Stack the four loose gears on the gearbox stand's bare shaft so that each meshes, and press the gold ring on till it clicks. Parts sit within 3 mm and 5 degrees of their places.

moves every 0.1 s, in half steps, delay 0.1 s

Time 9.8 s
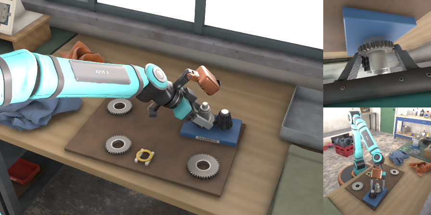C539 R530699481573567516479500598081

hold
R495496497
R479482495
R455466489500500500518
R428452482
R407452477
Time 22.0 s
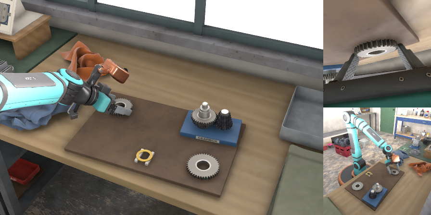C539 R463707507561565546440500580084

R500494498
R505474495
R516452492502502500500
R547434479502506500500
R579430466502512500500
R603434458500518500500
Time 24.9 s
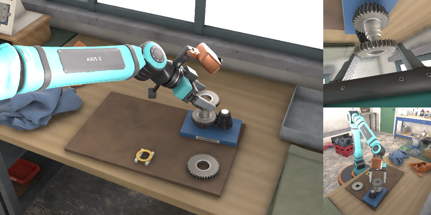C539 R530680481574565516479500598085

R496520501
R496532501
R496532499
R497532497
R497532497
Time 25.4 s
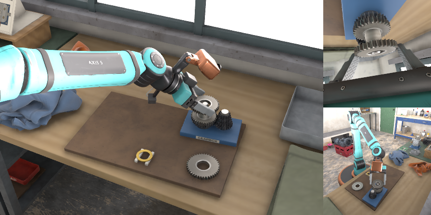C539 R529687481574565516479500598085

R498530500
R496528501
R496522499
R496516499
R496508499
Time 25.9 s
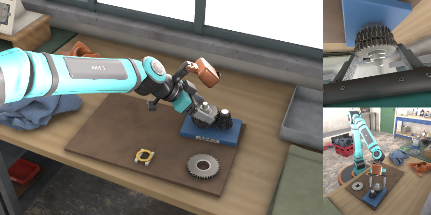C539 R530693481574565516479500598085

hold
hold
hold
R496498499500500500510
hold
hold
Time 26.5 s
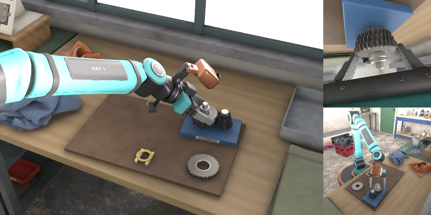C539 R530694481574565516479500598094

hold
R486488497
R467472494
R448454477500502500515
R438444452500506500500
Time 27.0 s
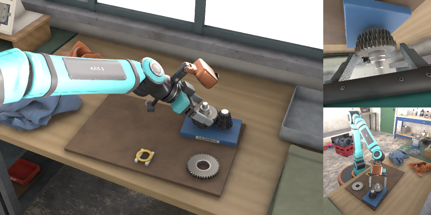C539 R527691481574565516479500598105

R449450422500512500500
R470470396500516500500
R493500379500520500500
R505528373500522500500
R506546376500522500500
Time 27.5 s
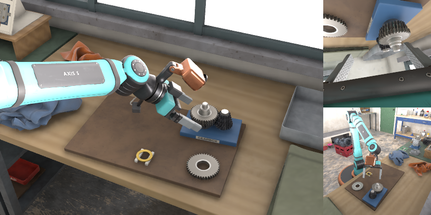C539 R519685462575565509489499599110

R507554382498520500500
R510556400498516500500
R516554426498512500500
R517544457
hold
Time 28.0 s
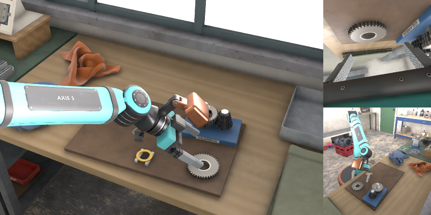C539 R522697441576565500501500600110

hold
hold
R499498498
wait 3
R500498498
hold
hold
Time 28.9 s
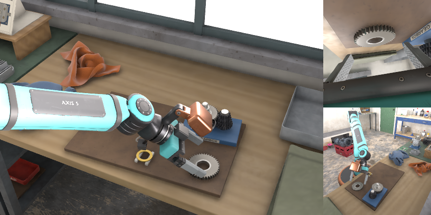C539 R523699439576565499501500600110

hold
R507512498
R513526499500500500495
R517536498
R513534499
R507524498
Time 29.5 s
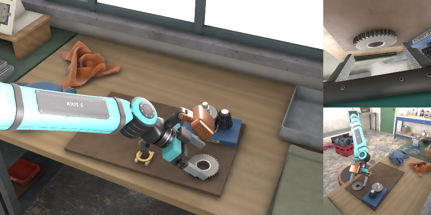C539 R525703439576565499502500600105

R502516499
hold
hold
hold
R498498500500500500476
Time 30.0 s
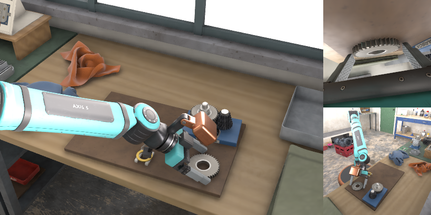C539 R526707439576565499501500600105

hold
hold
hold
R498494500
R499472504
R500446510
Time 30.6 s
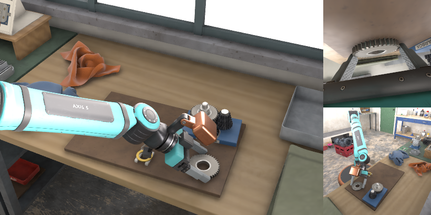C539 R526706440576565499501500600091

R500416533500496500500
R503396556502490500500
R504390577500484500500
R505388586500480498500
R505400596500476498500
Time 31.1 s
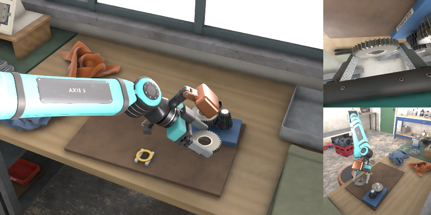C539 R527687451575566504494501600091

R507414605502476499500
R508450615502478499500
R509484620502482499500
R507512605
R505524581500494500500
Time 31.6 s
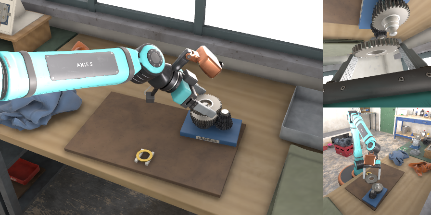C539 R529678475574565515480500598091

R501518548
hold
hold
hold
R498506500
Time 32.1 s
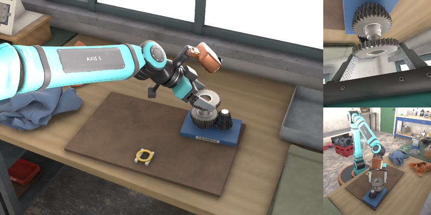C539 R529680481574566516479500598091

R500516502
R500526502
R498526501
R498526500
R496524499
